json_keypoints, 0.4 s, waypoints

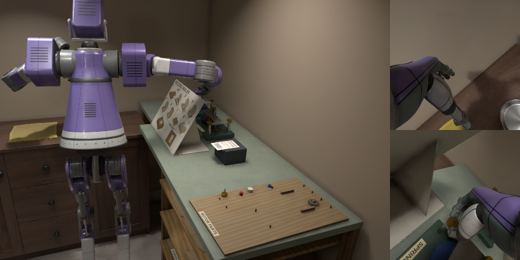R 276 -534 109, 0 -1 -100, 87 49 -1, 19, tips 14 30 123, 24 66 125, 6 64 124, -10 43 56. L 495 175 245, 0 0 -100, -100 0 0, 96, tips 15 12 123, 21 -106 124, 4 -106 125, -13 -107 122. Base. Camera -1440 -176 725, 90 -19 -39, -19 -98 4
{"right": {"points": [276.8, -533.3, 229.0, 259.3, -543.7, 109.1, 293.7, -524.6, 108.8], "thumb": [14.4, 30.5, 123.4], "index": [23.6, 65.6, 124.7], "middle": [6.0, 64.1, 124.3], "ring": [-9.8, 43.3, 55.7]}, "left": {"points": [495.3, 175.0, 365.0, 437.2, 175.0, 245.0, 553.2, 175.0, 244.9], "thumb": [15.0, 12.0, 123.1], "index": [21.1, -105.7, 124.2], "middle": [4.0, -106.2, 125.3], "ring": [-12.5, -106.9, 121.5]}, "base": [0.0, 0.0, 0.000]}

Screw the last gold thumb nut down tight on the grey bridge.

{"right": {"points": [277.7, -533.8, 228.6, 265.9, -551.9, 108.6, 288.9, -516.3, 108.5], "thumb": [14.3, 29.0, 123.5], "index": [23.6, 67.7, 124.8], "middle": [6.0, 64.4, 123.8], "ring": [-9.8, 42.6, 55.7]}, "left": {"points": [495.7, 175.1, 365.3, 437.6, 175.1, 245.3, 553.6, 175.0, 245.3]}}
